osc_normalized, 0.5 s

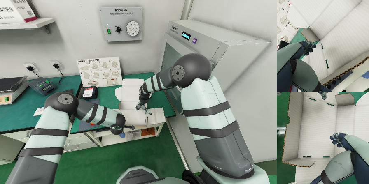R 473 -114 926, -43 -33 -84, 67 51 -54, 81, tips 15 -30 91, 18 111 89, 4 111 91, -11 112 88. L 460 56 841, 4 1 -100, -100 -6 -4, 81, tips 13 31 89, 18 -110 90, 3 -111 90, -10 -111 88. Base. Camera 135 -14 1492, 69 -12 -72, -17 -99 0

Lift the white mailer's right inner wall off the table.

[0.000, 0.000, 0.000, 0.000, 0.000, 0.000, -1.00, 0.000, 0.000, 0.000, -0.001, -0.012, 0.012, 0.000, 0.000, 0.000, 0.000, 0.000, 0.000, 0.022, 0.049, 0.040, -0.004, 0.111, -0.028, -1.00, 0.000, 0.000, 0.000, 0.000, 0.000, 0.000, 0.000, 0.000, 0.000, 0.000, 0.000, 0.000, 0.000, 0.000, 0.000]
